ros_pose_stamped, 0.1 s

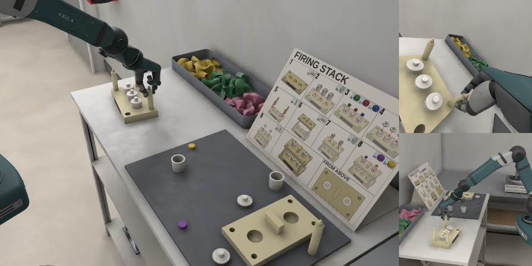R 607 -42 91, 0 0 -100, 99 -11 0, 6, tips 16 30 124, 16 59 125, 7 44 63. Base. Camera -92 -845 688, 62 52 -59, 65 -76 0
pose: {position: {x: 0.6075, y: -0.0424, z: 0.0912}, orientation: {x: -0.744, y: -0.668, z: -0.002, w: 0.000}}
gripper: {position: 0.0060}
thumb: {thumb_x: 0.0156, thumb_y: 0.0305, thumb_z: 0.1241}
index: {index_x: 0.0158, index_y: 0.0585, index_z: 0.1249}
middle: {middle_x: 0.0069, middle_y: 0.0444, middle_z: 0.0634}
base: {forward: 0.0000, left: 0.0000, turn_left: 0.000}

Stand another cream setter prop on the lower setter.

pose: {position: {x: 0.6071, y: -0.0427, z: 0.0911}, orientation: {x: -0.745, y: -0.668, z: -0.001, w: 0.000}}
gripper: {position: 0.0069}
thumb: {thumb_x: 0.0156, thumb_y: 0.0284, thumb_z: 0.1240}
index: {index_x: 0.0158, index_y: 0.0608, index_z: 0.1250}
middle: {middle_x: 0.0068, middle_y: 0.0443, middle_z: 0.0633}
base: {forward: 0.0002, left: 0.0000, turn_left: 0.000}
